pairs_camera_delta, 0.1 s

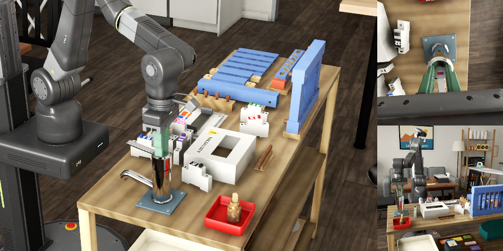R -68 59 1519, -1 88 47, -40 42 -81, 19. Base. Camera 1773, 2 -88 -47

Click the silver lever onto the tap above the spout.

position x=+0 y=+3 z=+2 rotation rx=+0.4 ry=-0.2 rz=+0.3 | base forward=+0 left=+0 turn_left=+0.0
